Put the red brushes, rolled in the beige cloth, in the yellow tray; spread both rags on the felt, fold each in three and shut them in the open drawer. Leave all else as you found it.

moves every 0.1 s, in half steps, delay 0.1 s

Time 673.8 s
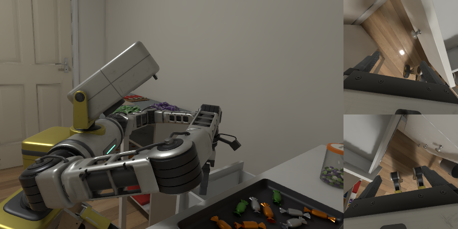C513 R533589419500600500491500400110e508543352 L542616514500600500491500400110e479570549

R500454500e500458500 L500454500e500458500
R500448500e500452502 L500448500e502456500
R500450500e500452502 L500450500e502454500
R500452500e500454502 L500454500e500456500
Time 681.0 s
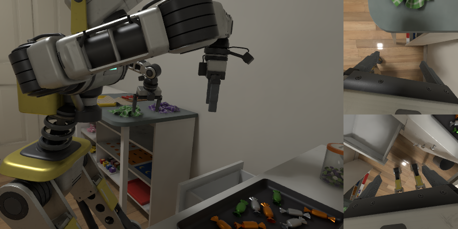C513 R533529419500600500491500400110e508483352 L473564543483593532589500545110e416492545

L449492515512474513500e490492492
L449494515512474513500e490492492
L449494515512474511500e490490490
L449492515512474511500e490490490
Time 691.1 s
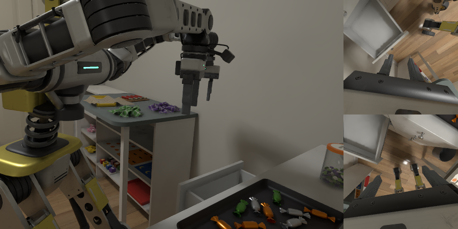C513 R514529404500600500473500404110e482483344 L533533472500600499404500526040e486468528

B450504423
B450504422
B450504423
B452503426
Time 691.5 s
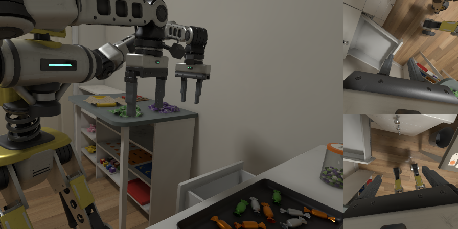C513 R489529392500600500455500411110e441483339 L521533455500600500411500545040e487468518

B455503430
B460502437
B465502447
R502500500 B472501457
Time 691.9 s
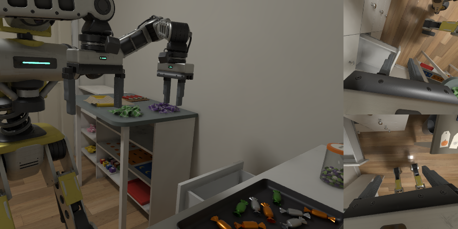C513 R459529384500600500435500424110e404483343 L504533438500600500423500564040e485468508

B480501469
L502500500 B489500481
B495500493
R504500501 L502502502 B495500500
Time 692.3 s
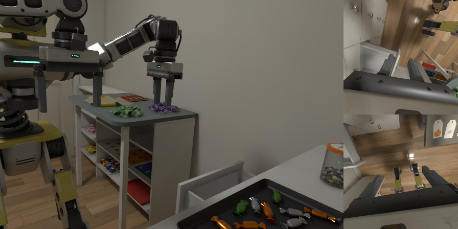C513 R448529383500600500430500429110e386483347 L498533434500600499429500570040e484468504

R502500502 B490500501
B482500500
B473500500
B466500500
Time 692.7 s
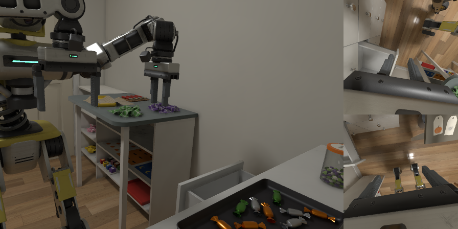C513 R445529387500600500430500429110e384483350 L494533438500600500429500570040e481469508

B460500500
B455500500
B449500500
B444500500
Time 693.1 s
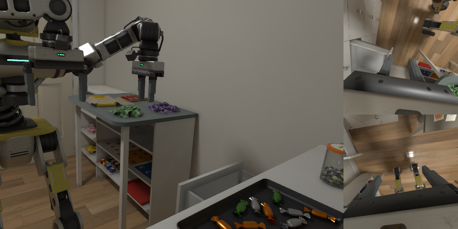C513 R432529400500600500430500429110e372483362 L482533450500600499429500570040e469469519

B440500500
B436500501
B433500501
B430500500
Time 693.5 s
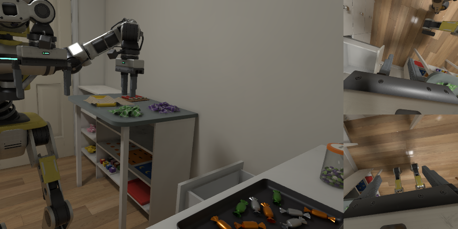C513 R414529418500600500430500429110e354483380 L463533469500600499429500570040e451469537

B428500500
B427500500
B426500500
B426500500
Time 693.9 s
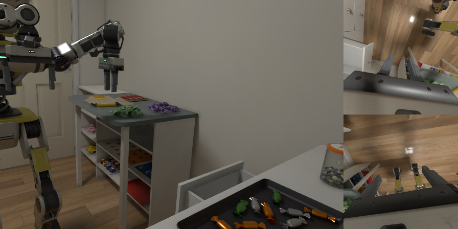C513 R394529438500600500430500429110e333483401 L444533488500600499429500570040e430469559

B427500501
B430500501
B432500500
B435500500
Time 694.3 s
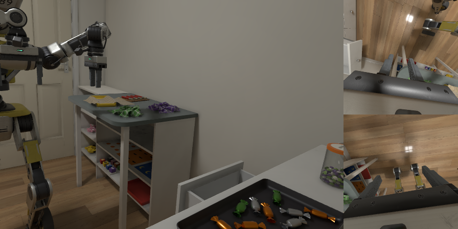C513 R370529462500600500430500429110e311483423 L419533513500600499429500570040e407469581

B438500500
B443500500
B448500500
B453500501
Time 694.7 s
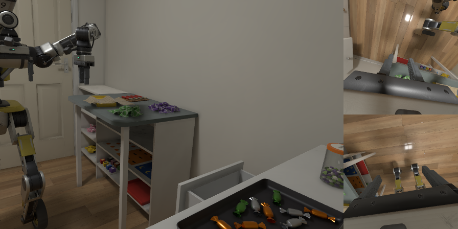C513 R351529480500600500430500429110e291483442 L400533531500600499429501570040e388469600

B459500501
B465500500
B472500500
B479500500
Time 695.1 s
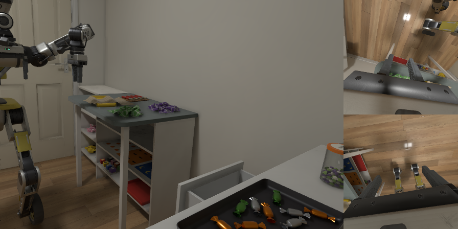C513 R339529492500600500430500429110e279483455 L388533543500600499428501570040e375469612

B487500500
B494500500
B498500502
B500500508
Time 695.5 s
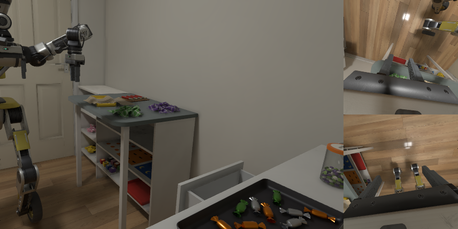C513 R336529496500600500430500429110e274483459 L385533547500600499428500570040e371469617

B500500515
B500500523
B500500530
R502500500 L502500502 B500500537
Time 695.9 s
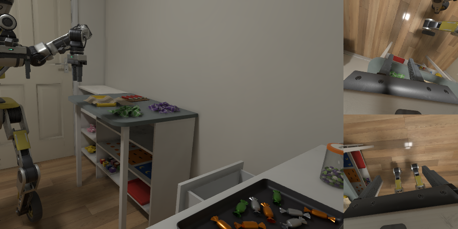C513 R339529499500600500434500425110e278483460 L386533553500600499425500566040e369469621

B499500544
B499500550
R500500502 B500500556
B500500561
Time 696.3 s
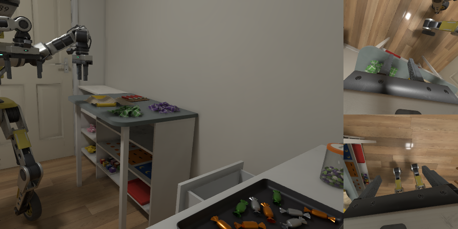C513 R348529511500600500444500417110e292483463 L386533570500600499417500555040e360469635

L500500500 B500500566
B500500570
B500500574
B500500578
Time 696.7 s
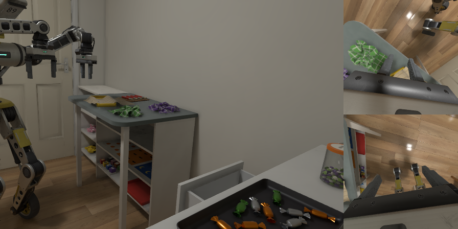C513 R357529529500600500462500407110e311483471 L383533595500600499407500537040e345469652

L500500502 B500500581
R500500502 B500500583
B500500585
B500500586
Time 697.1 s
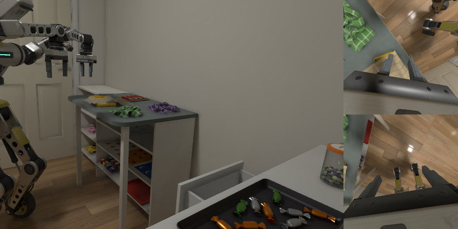C513 R363529553500600500486500401110e332483485 L372533623500600499401500514040e322469669

B500500586
B500500585
B500500584
B500500582
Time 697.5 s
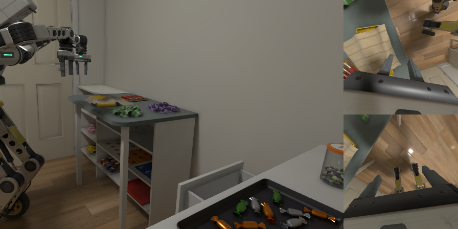C513 R363529575500600500508500400110e350483505 L356533646500600499400500492040e294469681

B500500580
B500500577
B500500574
B500500570
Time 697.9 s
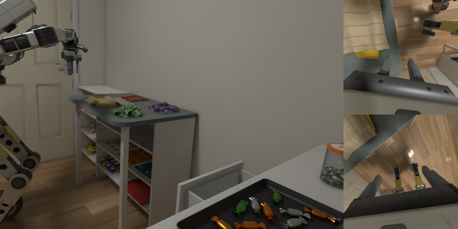C513 R357529602500600500534500406110e362483528 L332533668501600500406500466040e265469685

B500500565
L500500498 B500500559
B500500554
R500500498 B500500548
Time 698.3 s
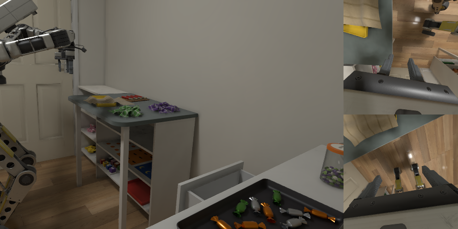C513 R349529617500600500549500413110e367483548 L313533678501600500413500450040e241469683

B500500542
B500500535
L502500500 B500500528
B500500521
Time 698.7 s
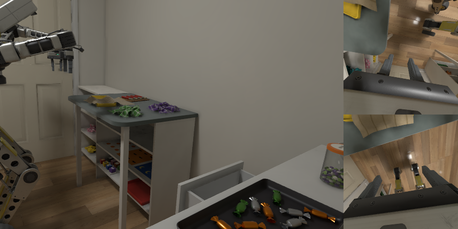C513 R341529628500600500561500421110e369483561 L297533684501600500421500439040e227469680

R502500498 B500500514
L502500498
hold
hold
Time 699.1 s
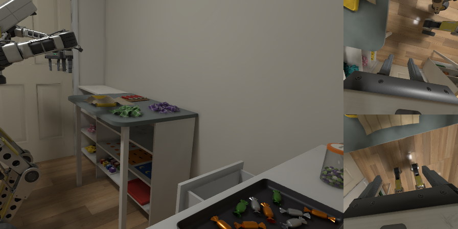C513 R339529631500600500564500423110e369483566 L293533685501600500423500436040e222469678

hold
hold
B501500498
B503500491
B508500480
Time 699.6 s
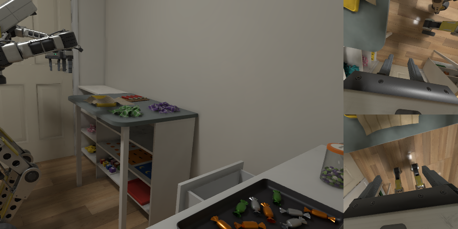C513 R340529630500600500563500423110e369483565 L294533685501600500423500436040e222468678

L502500500 B513500467
B517499456
R502500498 L504500499 B520499446
B524499437
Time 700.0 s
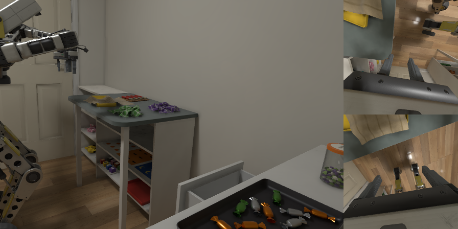C513 R351529625500600500555500416110e372483559 L312533684501600500417500445040e237468684

R502500498 B527498430
B528498425
B529498422
B530498421
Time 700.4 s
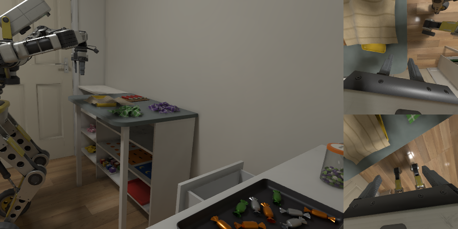C513 R371529612500600500536500407110e378483543 L346533677500600500407500464040e270468693

B529498422
B528498425
B526498430
B524498437
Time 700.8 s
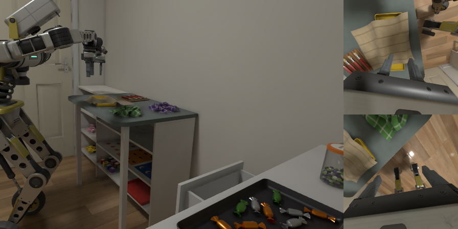C513 R388529595500600500516500401110e380483523 L376533665500600500401500483040e310468694

B521499446
B517499456
B512500467
R498500502 L498500502 B508500478
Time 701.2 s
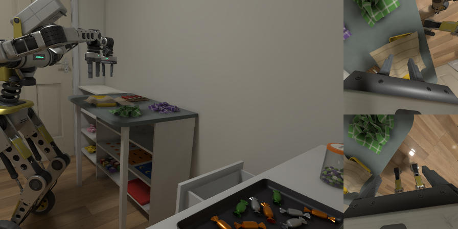C513 R399529577500600500498500400110e379483510 L400533648500600500400500501040e339468690

hold
R499500504 B503500504
L498500502 B505500516
L500500502 B510500528
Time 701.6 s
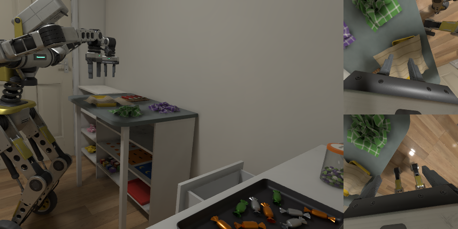C513 R401529576500600500497500400110e379483507 L402533647500600500400500503040e345468688

B515500539
L500500502 B519501550
R502500502 B522501559
B525502567
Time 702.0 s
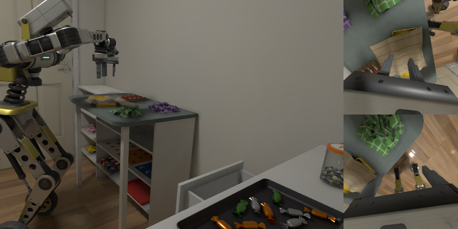C513 R407529589500600500509500400110e392483516 L399533659500600500400500490040e338469693

R500500502 L500500502 B527502572
B529502576
B529502579
B529502579
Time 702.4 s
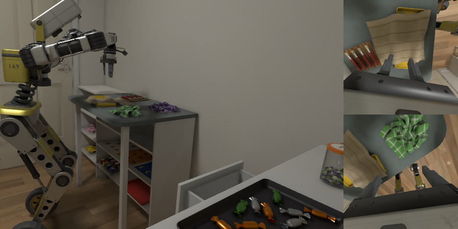C513 R413529613500600500531500405110e414483538 L391533680501600500405500469040e324469699

B528502577
B527502574
B525502568
B523501561
